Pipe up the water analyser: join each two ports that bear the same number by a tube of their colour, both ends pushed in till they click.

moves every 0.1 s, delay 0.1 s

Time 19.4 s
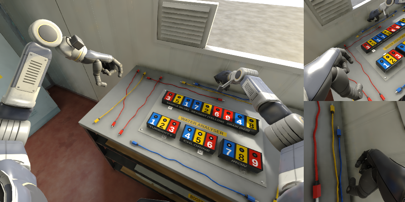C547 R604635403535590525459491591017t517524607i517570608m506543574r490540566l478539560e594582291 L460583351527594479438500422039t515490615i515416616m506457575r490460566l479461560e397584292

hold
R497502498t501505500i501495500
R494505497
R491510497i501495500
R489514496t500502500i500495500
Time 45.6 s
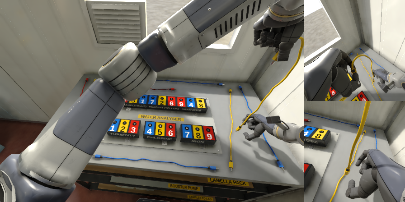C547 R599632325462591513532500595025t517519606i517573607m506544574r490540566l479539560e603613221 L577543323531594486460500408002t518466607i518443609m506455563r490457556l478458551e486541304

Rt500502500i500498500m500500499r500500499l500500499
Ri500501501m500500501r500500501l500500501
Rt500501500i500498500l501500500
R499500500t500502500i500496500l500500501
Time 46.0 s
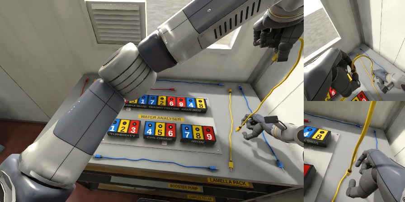C547 R598632326462591513532500595022t516521606i517571607m506544574r490540566l478539559e602614221 L577543323531594486460500408002t518466607i518443609m506455563r490457556l478458551e486541304

R496501500500500499500t501505500
R492501501500499499500i500495500
R491501502500499499500i501496500
R492501502500499499500t500502500i500496500
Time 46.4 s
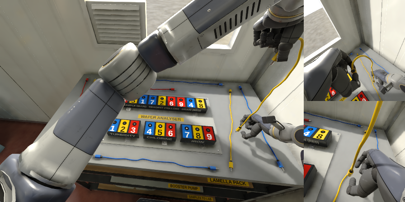C547 R597632326462592513531500595016t517525606i517567607m506544574r490540566l478539560e602614222 L577543323531594486460500408002t518466607i518443609m506455563r490457556l478458551e486541304

R495500500t500502500i500495500
Rt500503500i500496500
R499499499t501503500i501495500
Rt501504500i501495500
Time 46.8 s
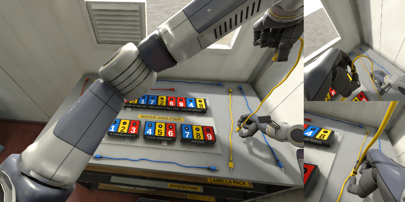C547 R595633327463592512530500595010t517528606i518562608m506544574r490540566l478539560e602614222 L577543323531594486460500408002t518466607i518443609m506455563r490457556l478458551e486541304

Rt500504500i500495500
Rt500504500i500495500
Rt500501500i500499500
Rt501508496i502491495m500500499r500500498l501500498
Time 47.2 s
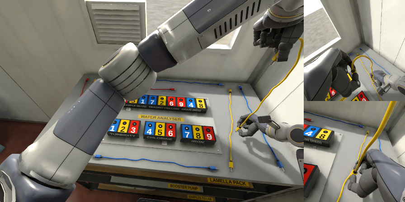C547 R595633327463592512530500595004t518532606i518558608m506544574r490540566l478539560e602614222 L577543323531594486460500408002t518466607i518443609m506455563r490457556l478458551e486541304

R498499499t502518489i504483487m500500497r500500497l501500497 L497500499
R495496500t503525484i505477482 L493502499
R491491502t503524484m500500497r500500497l501500497 L487506500
R484483505t504526483i506475481m500500497r500500497 L477511502500499499500
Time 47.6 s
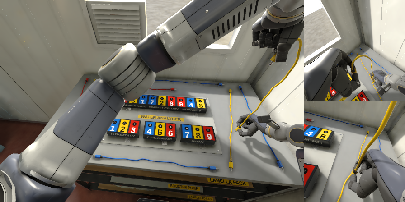C547 R595633327463592512530500595002t518533606i519557608m506544572r490540564l479539558e602614223 L577544323531594487460500408002t518466607i518443609m506455563r490457556l478458551e485542305

R477477507i506475480m500500497l501500498 L467517503
R472472509t503526482m500500497r500500497l500500498 L459522504500499499500
R469468510e516486524 L455524504500499498500e458528518
R467467511m500500497r500500497l500500498e516483529 L453526504500499499500e456528515
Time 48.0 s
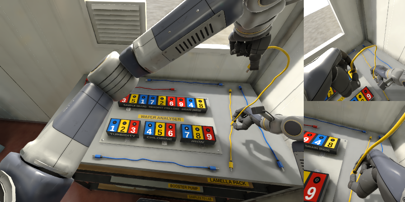C547 R586623330463592512530500595002t518534607i518557609m506544568r490540561l479539555e605612229 L563551325533594487462501408002t518466607i518443609m506455563r490457556l478458551e473551313

R466469511500499500500e514482533 L452526504499498499500e456530510
R465475514501498500500i506475479m500500497r500501498l500501498e509483536 L453526504e457531506
R465480517501497500500e505485538 L453526504500499499500e456531501
R464487521501495500500e500486539 L453526504500499499500e456531497
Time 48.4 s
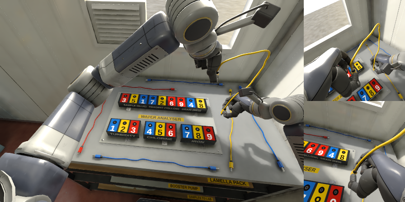C547 R571610336463592512529499596002t518534607i518557609m506544565r491540558l479539553e612604243 L543563327536593488464502407002t518466607i518443609m506455563r490457556l478458551e454564317

R462493524501494500500m500501498r499501499l500501499e496488539 L453526504500498499500e456532492
R461497526501493499500e492489539 L453526504e457532487
R462499526501493499500e489490538 L453526504500499499500e457533482
R462499526501493500500r500502499l500501499e486490537 L453526504499499499500
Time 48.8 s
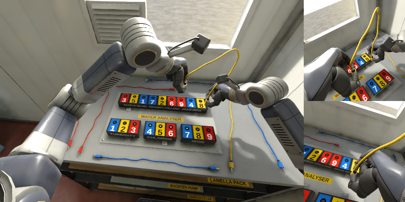C547 R555607346463592509520498598002t518534607i519557609m506545563r490541557l478541551e610598260 L523575329538592489467503406002t518466607i518443609m506455563r490457556l478458551e434578314

R461499527501493500500e484490536 L453526504499498499500
R462499527501493499500e481489535 L454526505500498499500
R462499526501493499500e479489533 L454526505
R462499526502493500500e478489531 L453526504500499499500
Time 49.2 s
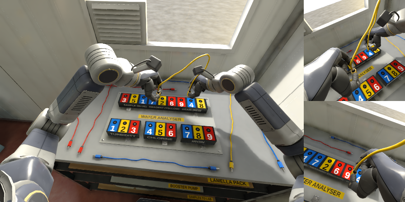C547 R539607358463593506510498600002t518534607i519557609m506545562r490543556l478542550e604593276 L503586332540591490469503405002t518466607i518443609m506455563r490457556l478458551e416594301

R462500526502493500500 L453526504500498499500
R464501525501493499500 L455526504500498499500
R467503523501494499500 L456526504
R474511518501495500500 L462529503500499499500
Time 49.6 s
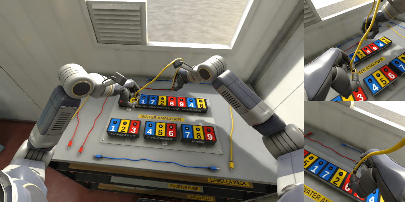C547 R522607370463593503498497600002t518534607i519557609m506545562r490543556l478542550e593588289 L482598334542590491471504404002t518466607i518443609m506455563r490457556l478458551e406608282

R482518513501497500500 L470531503
R491524507501498500500e491507502 L480533502500499500500e507519468
R497527502e496510497 L489534500e510517472
R500525500e498512495 L496531499
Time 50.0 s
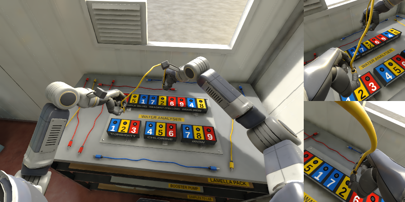C547 R513615377464593501492496600002t518534607i519557609m506545562r490543556l478542550e586589293 L469612336544589492473504404002t518466607i518443609m506455563r490457556l478458551e408619265

R501521499e498510496 L499526499
R500516499 L500520499
R500511499 L500514499
R500506499 L500508499
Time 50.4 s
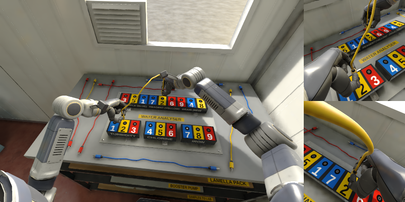C547 R513624377463593501492496600002t518534607i519557609m506545562r490543556l478542550e585593291 L467624336544590492473504404002t518466607i518443609m506455563r490457556l478458551e413625256

R501503499 L500504499
Lt502476483
L501500499
hold
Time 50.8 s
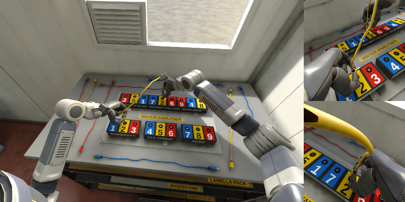C547 R513627377463593501492495600002t518534607i519557609m506545562r490543556l478542550e585595291 L467627336544590492473504404002t518466607i518443609m506455563r490457556l478458551e415626254

hold
L500499499
hold
hold
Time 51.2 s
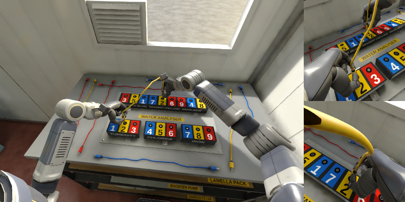C547 R513626377463593501492495600002t518534607i519557609m506545562r490543556l478542550e585595291 L467627336544590492473504404002t517466607i518443609m506455563r490457556l478458551e415626255

R501500499 L501499499
hold
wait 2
R501500498i506474477 L500501499t503475482i507527475
R501501498 L501502499500500499500
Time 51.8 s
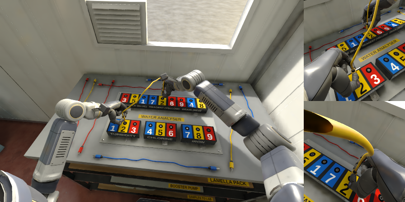C547 R513627377463593501492495600002t518534607i519557609m506545562r490543556l478542550e585595291 L468627336543590492473504404002t517466607i518443609m506455563r490457556l478458551e415626255

R501503498500500499500 L501504499
R501505499 L500505499
R501506499 L500506499
R500506499 L501506499
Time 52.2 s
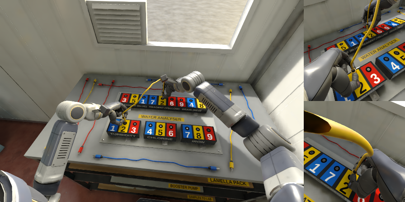C547 R514629377464593501492496600002t518534607i519557609m506545562r490543556l478542550e585595290 L468629336544589492473504404002t517466607i519443609m506455563r490457556l478458551e416627253

R500505499 L501507499
R500505498 L500507499
R501506498 L500506499
R501508498 L501506499
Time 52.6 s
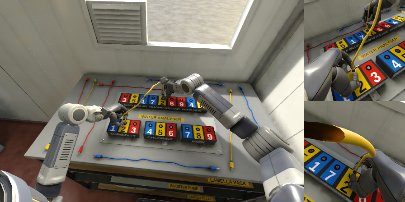C547 R513631377464593502492495600002t518534607i519557609m506545562r490543556l478542550e585597290 L468631336544589492473505404002t517466607i519443609m506455563r490457556l478458551e418628252

R500510498 L501507499
R500511498 L501506499
R500509498
R500509498
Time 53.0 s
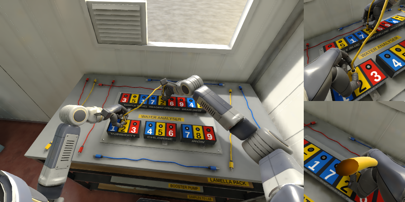C547 R513632377464593502492494600002t518534607i519557608m506545562r490543556l478542550e584598290 L468633336544589492473505404002t517466607i519443608m506455563r490457556l478458551e419628251

hold
R500509498
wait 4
R501504499t501514492i503484490 L501501499t501486492i503516490
R501500499t500500501i500499500 L500499499t501500500i500501500
R501499499t500498500i500501500 L500498498t500502500i500499500
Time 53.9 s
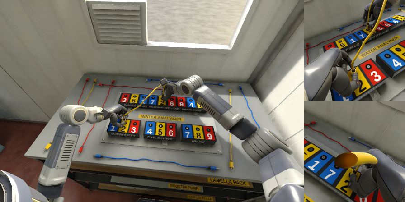C547 R514632377464593502492495600002t519534607i519557608m506545562r490543556l478542550e584598290 L468633336544589492473505404002t517466607i519443608m506455563r490457556l478458551e419628251

R501498498t500497500i500503500 L501498498t500503500i500497500
R500496498t500496500i500504500 L501496498500500501500t500504500i500496500
R500494499499500499500t499496499i499506499m500499503r500499502l500499501 L500493499500500503500t500505499i499494499m500501503r500501502l500501501
R500490499498500499500t499499500m500499507r500497503l501498505 L499489499500500506500t500502499m500501506r500504503l501503503
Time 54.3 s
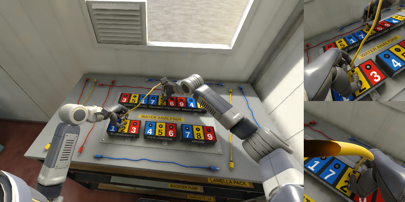C547 R514631377464593501492496600008t519530607i519561608m506545562r490543556l478542550e584597289 L468631336543590491473504404008t517470607i519439609m506455563r490457556l478458551e418628251

R500489499497500499500m500498507r500498506l500499504e500489507 L499487499500500508500r500501505l500501504
R500490499m500499507r500499504l501498504e500490506 L500488499500500507500t500499500m500500506r500501504l500501503
R500493499499500500500m500500505l501499504 L501491499500500505500t500499500m500500505r500498505l501500506
R500495499499500500500i500499500m500501504r500501504l501499504 Li500501500m500501505r500501505
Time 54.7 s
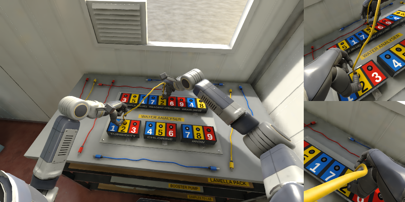C547 R514627376466594498492499600009t518530607i518565607m506543571r490540561l478539555e584594292 L467627336534594491473501404011t518471606i518435608m506456570r490459561l478460555e413624258

L500499499r500501504
Rr500500502 Lm500500502
Rr500500502l500500501 Lr500500501
Rr500499501
hold
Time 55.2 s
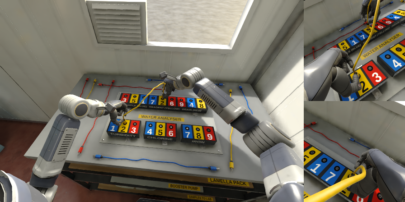C547 R514627376466594497492500600009t518530607i518564607m506544574r490541565l479539559e584593292 L467626336533594491473500404009t517471606i518436608m506457574r490460565l479460559e412623259

hold
L501500499
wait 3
Rt500505499i501495500 Lt500495500i500505500
hold
Li501505500
Rt500502500i500495500 Li501505500
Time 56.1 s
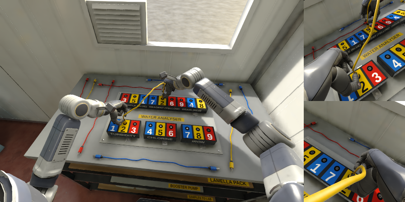C547 R514627376466594497492500600004t518533606i519560608m506544574r490540566l479539559e584593292 L467626336533594491473501404005t517467606i518439608m506457574r490460566l479460559e412623259

Lt500499500i501505500
Rt500501500i500495500 Lt500498500i500505500
Rt500502500i501495500 Lt500497500i500505500
Rt500503500i501495500 Lt500497500i500505499
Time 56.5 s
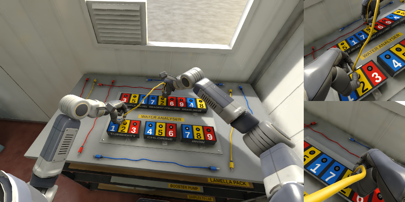C547 R514627376466594497492500600000t518535606i519556608m506544574r490540566l479539559e584593292 L467626336533594491473501404000t518465606i519445608m506456574r490460566l479460559e412623259

Rt500503500i501495499 Lt500497500i501505499
Rt500504500i501495499 Lt500496500i501505499
Rt500505499i500499499 Lt500500499i500501499
Rt500506497i501494496 Lt501489493i502511492m500500498r500500499l500500499
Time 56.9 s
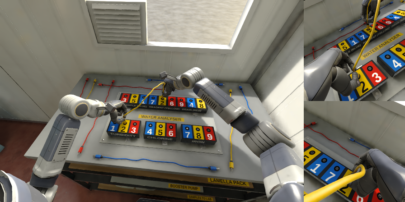C547 R514627377466594497492500600000t518537607i519553609m506544574r490540566l479539559e584593292 L467626336533594491473501404000t518464607i519447609m506456574r490460566l479460559e412623259

Rt501516489i503484488m500500497r500500498l500501498 Lt503479486i505520484m500500497r500500497l500500497
Rt503524481i505476479r500500497l501500497 Lt504472479i506526477m500500497
Rt504526479i506474477m500500497l501500497 Lt504473480i506525478m500500497r500500497
Rm500500497r500500497l501501497 Lm500500497r500500497l501499498
